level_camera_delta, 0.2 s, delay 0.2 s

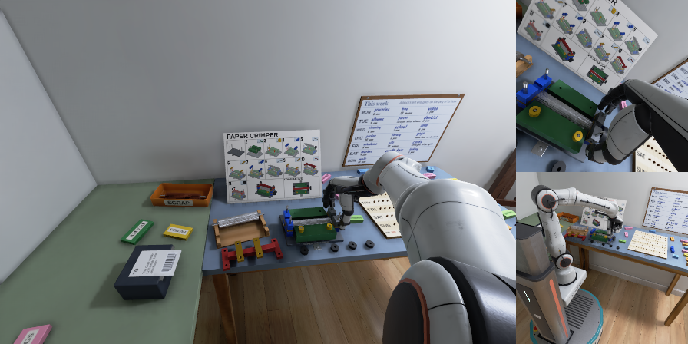R 276 505 511, -1 100 0, -10 0 100, 84, tips 21 14 177, 34 119 178, 9 119 178, -14 57 94, -30 56 85. Base. Camera 577, 0 54 84, 100 0 0

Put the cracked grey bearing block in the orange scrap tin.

R499501501500500499490t500506500i500495500m500495500r500500500l500500500 B500500500
